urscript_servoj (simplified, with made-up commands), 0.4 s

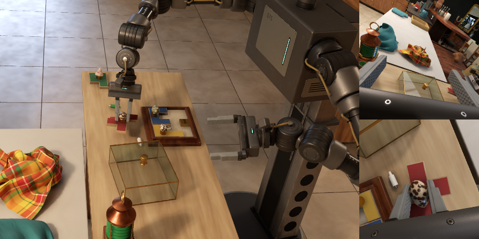R joints 88 18 -105 76 -51 6 -100, 628 -67 83, 14 38 -91, 94 -34 0, 28. L joints -8 61 15 140 -30 -29 -84, 503 355 298, 93 -33 -18, -28 -92 27, 110. Torso joints 764. Base. Camera 1106 1371 1175, -36 -74 -58, -93 35 13
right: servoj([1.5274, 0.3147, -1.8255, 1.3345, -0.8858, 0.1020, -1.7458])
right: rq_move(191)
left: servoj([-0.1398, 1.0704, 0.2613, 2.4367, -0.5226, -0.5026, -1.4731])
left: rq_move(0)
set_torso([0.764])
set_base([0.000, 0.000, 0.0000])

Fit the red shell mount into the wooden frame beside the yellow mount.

right: servoj([1.5632, 0.3474, -1.7404, 1.8325, -1.0983, -0.3433, -0.8253])
right: rq_move(255)
left: servoj([-0.1421, 1.0722, 0.2602, 2.4350, -0.5184, -0.5015, -1.4746])
